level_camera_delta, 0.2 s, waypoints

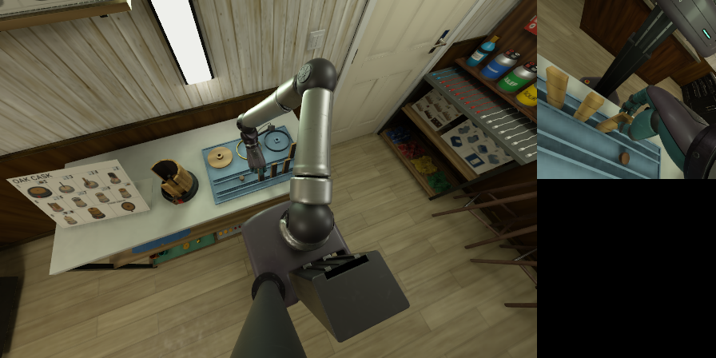R -37 767 421, 0 100 -1, 34 -1 -94, 12, tips 15 33 125, 24 60 126, 6 61 125, -10 40 66, -22 39 59. Base. Camera 918, 0 90 43, 100 0 0

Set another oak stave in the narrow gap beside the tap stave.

R500502500501501501488t500506499i500493500m500496499r500500500l500500500 B500500500
